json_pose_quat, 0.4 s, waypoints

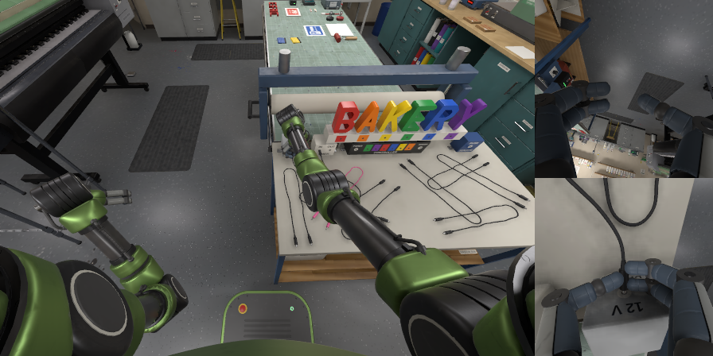R 732 -117 31, 2 14 -99, -10 99 14, 2, tips 0 -9 127, 12 10 131, -12 10 131. L 424 483 165, 48 -11 -87, -11 98 -19, 31, tips 0 25 130, 12 -24 131, -12 -24 131. Base. Head 0 55. Camera 102 1 750, 57 0 -82, 0 -100 0
{"right": {"position": [0.732, -0.117, 0.031], "rotation": [0.012, -0.049, 0.996, 0.070], "gripper": 0.002, "thumb": [0.000, -0.009, 0.127], "index": [0.012, 0.010, 0.131], "middle": [-0.012, 0.010, 0.131]}, "left": {"position": [0.424, 0.483, 0.165], "rotation": [0.244, -0.076, 0.964, -0.078], "gripper": 0.031, "thumb": [0.000, 0.025, 0.130], "index": [0.012, -0.024, 0.131], "middle": [-0.012, -0.024, 0.131]}, "base": [0.000, 0.000, 0.000], "head": [-0.001, 0.960]}

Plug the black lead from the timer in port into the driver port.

{"right": {"position": [0.740, -0.117, 0.037], "rotation": [-0.016, -0.047, 0.996, 0.071], "gripper": 0.000, "thumb": [0.000, 0.009, 0.113], "index": [0.012, -0.007, 0.119], "middle": [-0.012, -0.007, 0.119]}, "left": {"position": [0.425, 0.483, 0.164], "rotation": [0.244, -0.076, 0.964, -0.077], "gripper": 0.032, "thumb": [0.000, 0.025, 0.129], "index": [0.012, -0.024, 0.130], "middle": [-0.012, -0.024, 0.130]}}
